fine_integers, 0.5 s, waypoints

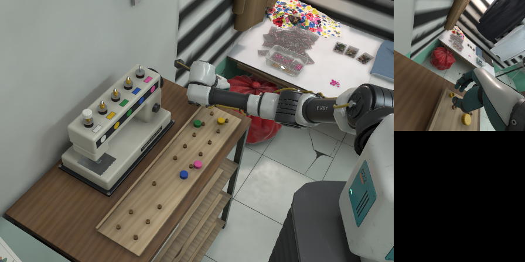R 309 -677 57, 0 1 -100, -58 -82 -1, 18, tips 15 30 124, 24 64 125, 6 64 125, -10 40 66, -22 39 59. Base. Camera 439 495 1207, -5 -66 -75, -100 0 7
30923,-67702,5699,-29860,9508,50,1831,1492,3038,12416,2365,6369,12507,587,6369,12472,-1005,4027,6598,-2165,3949,5909,0,0,0

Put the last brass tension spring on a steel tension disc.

31053,-67760,3212,-29902,9475,20,1836,1513,3015,12416,2368,6404,12510,585,6373,12469,-1017,4065,6511,-2093,3959,5865,-6,-16,2
